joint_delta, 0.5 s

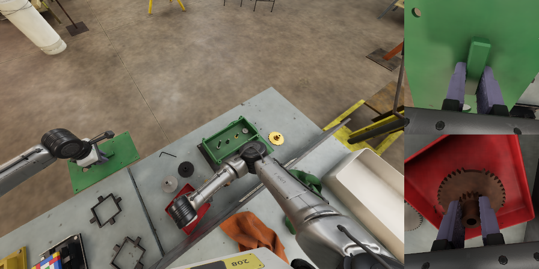R joints 51 5 -107 119 47 -94 6, 191 59 67, 0 0 -100, -92 -39 1, 22. L joints 80 69 -98 111 80 -76 -24, 446 381 194, 0 0 -100, -92 -38 0, 18. Torso joints 406. Base. Camera 220 -11 754, 42 -8 -90, -18 -98 0

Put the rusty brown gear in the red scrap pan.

R484506481467472534483512 L502501501500502498499483 B500500500
